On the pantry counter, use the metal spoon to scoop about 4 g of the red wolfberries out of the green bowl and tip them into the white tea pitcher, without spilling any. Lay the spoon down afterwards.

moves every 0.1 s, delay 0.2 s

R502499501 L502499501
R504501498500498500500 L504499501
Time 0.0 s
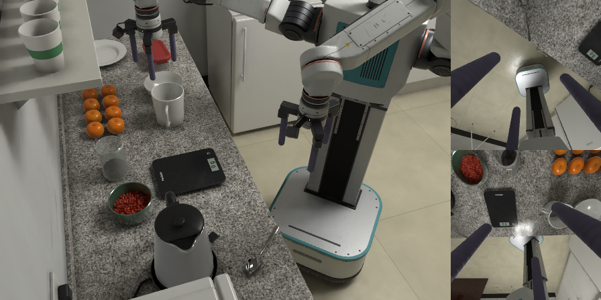C544 R450671519500600500411500545116e479643606 L555686443500600500411500545116e640590484

R508504492500495500492 L508499502
R516510483501490501500 L517499504
R524516474501485501484 L527499506
R531521466501481501500 L533499506
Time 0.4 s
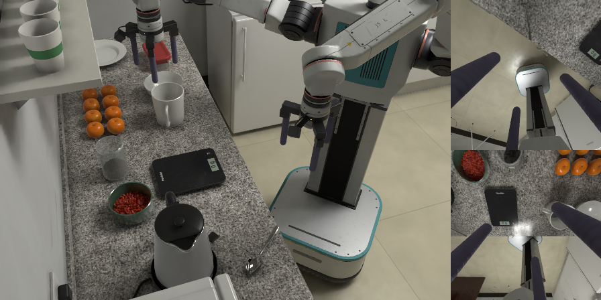C544 R453674515500600501407500538116e478642604 L558687444500600500411500545116e642588485

R534524461501478502476 L535499507
R535526459500476502500 L534499507
R536526459500476501469 L532499507
R535526459500476501500 L526499506
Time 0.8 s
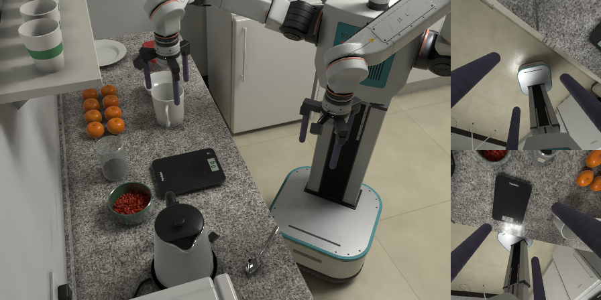C544 R467685498497600503400497506111e477639593 L573686447500600500411500545116e654583488

R535526458500476502490 L518499505
R535526458500476502500 L510499503
R536526458499476502493
R535526458499476502500
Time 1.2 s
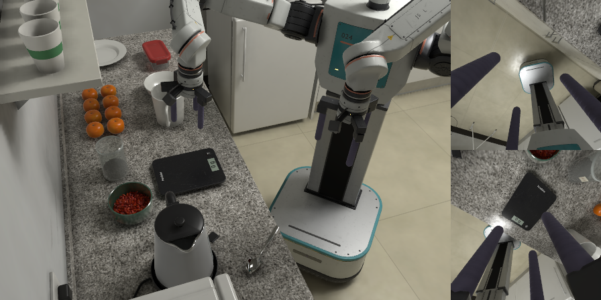C544 R482697480493600503405495470077e478636576 L581686448500600500411500545116e660581490

R535525458499476502492
R535526458499476501500
R536526458498475501492
R535527458498475502500
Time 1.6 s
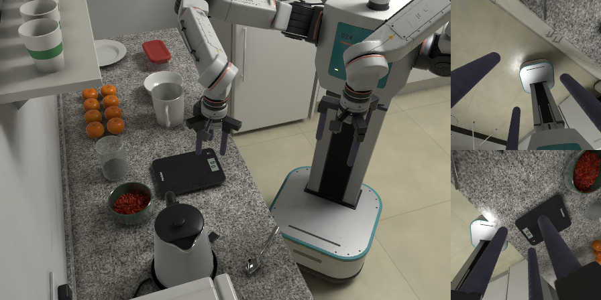C544 R495707464491600501419493442062e480636562 L581686448500600500411500545116e660581490

R535527458498476502492
R535528458498476502500
R534529458498476502493
R533531459497476502500
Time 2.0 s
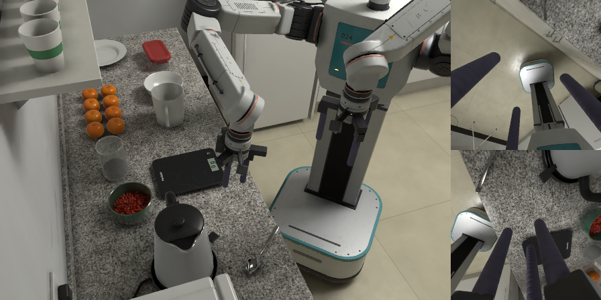C544 R512721443489599495449490414046e488641538 L581686448500600500411500545116e660581490

R533533460497475502493 L502500501
R530533464497476502500
R526531468497478501500
R519525475498483501500
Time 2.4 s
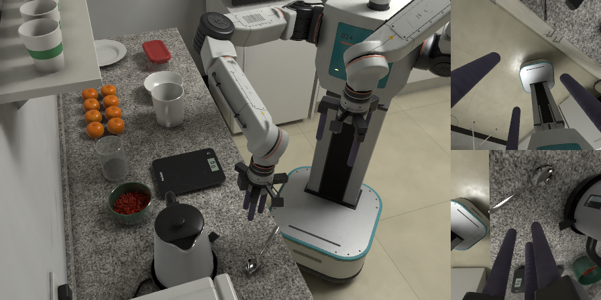C544 R524734427489599490479488403032e495647525 L581687448500600500411500545116e660581490

R512517484498489501500
R506509492498494500500
R502502497
hold
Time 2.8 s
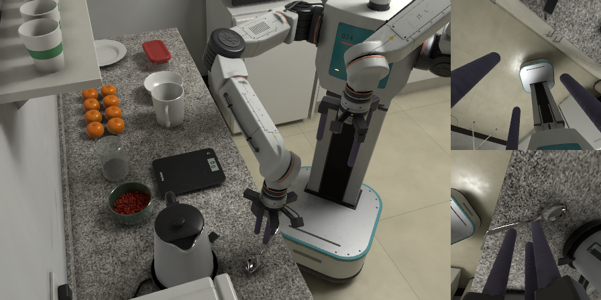C544 R532745417491599486502486401032e503655515 L581687448500600500411500545116e660580490

hold
hold
L501499500
hold
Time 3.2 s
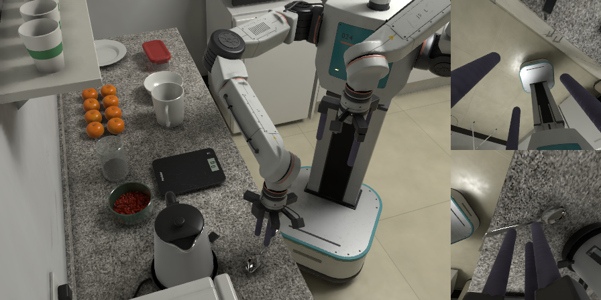C544 R532745417492599485502485401032e503655515 L581687448500600500411500545116e660580490

R501498502 L502498501
hold
hold
hold
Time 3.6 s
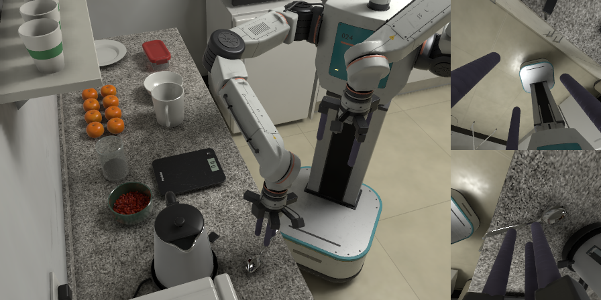C544 R532745417492599485502485401032e503655516 L581686448500600500411500545116e660580490

hold
R501503501
R501507502
R501514502
R501518502
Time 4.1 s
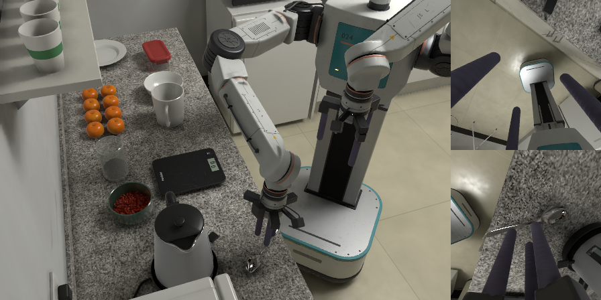C544 R532746417492599485502485401032e503656515 L581686448500600500411500545116e660580490

R500517502
R500513501
R501508501
R501503501
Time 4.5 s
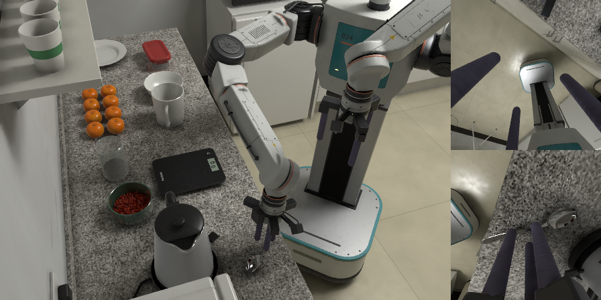C544 R532753418492599485502485401032e503659515 L581686448500600500411500545116e660580490

R501501501
R501500501500499500468
hold
hold
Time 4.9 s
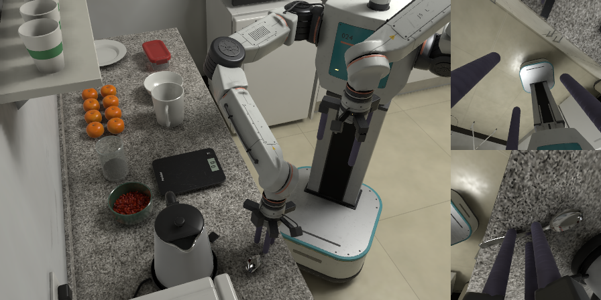C544 R532755418492598485502485401032e503661515 L581686448500600500411500545116e660580490

hold
hold
hold
hold
